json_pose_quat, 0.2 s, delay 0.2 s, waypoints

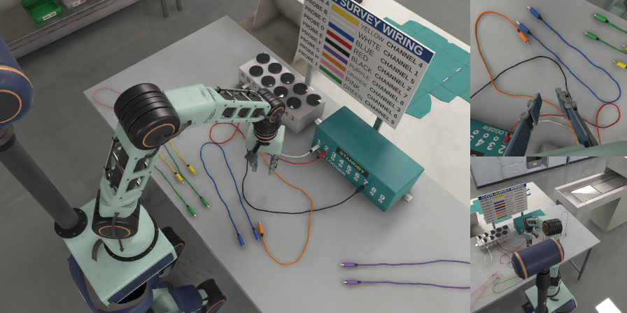R 447 -68 93, 1 1 -100, -60 80 0, 37. Base. Camera -9 -526 1134, 33 43 -84, 78 -63 -2
{"arm": {"position": [0.447, -0.068, 0.093], "rotation": [0.006, -0.318, 0.948, 0.001], "gripper": 0.037}, "base": [0.000, 0.000, 0.000]}

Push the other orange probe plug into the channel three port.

{"arm": {"position": [0.374, -0.147, 0.092], "rotation": [0.002, -0.469, 0.883, -0.001], "gripper": 0.043}}
